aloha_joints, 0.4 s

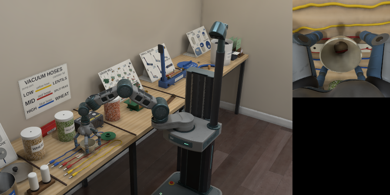R joints 38 9 47 76 0 57 0, 513 -451 54, 0 0 -100, 68 -73 0, 129, tips 0 -74 157, 74 0 157, 0 74 157, -74 0 158. Torso joints 581. Base. Camera 1679 939 1280, -71 -55 -45, -61 80 -1
[0.671, 0.151, 0.826, 1.330, 0.000, 0.989, 0.002, 0.80, 0.000, -0.074, 0.157, 0.074, 0.000, 0.157, 0.000, 0.074, 0.157, -0.074, 0.000, 0.158, 0.581, 0.000, 0.000, 0.000]

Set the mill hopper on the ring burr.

[0.671, 0.151, 0.826, 1.330, 0.000, 0.989, 0.002, 0.69, 0.000, -0.064, 0.157, 0.064, 0.000, 0.157, 0.000, 0.064, 0.157, -0.064, 0.000, 0.157, 0.581, 0.000, 0.000, -0.001]
